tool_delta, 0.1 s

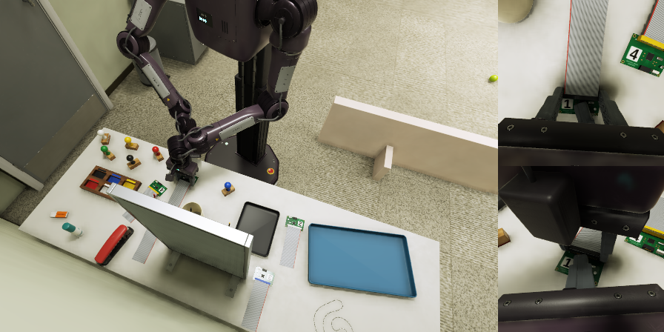R -233 943 496, 4 53 -85, -100 -1 -5, 0. L -238 935 471, -6 99 -10, -93 -2 37, 54. Base. Camera 1741, 2 87 50, 100 -2 0

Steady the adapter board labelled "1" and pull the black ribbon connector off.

R476501504500493499500 L503502494501501500486 B500500500
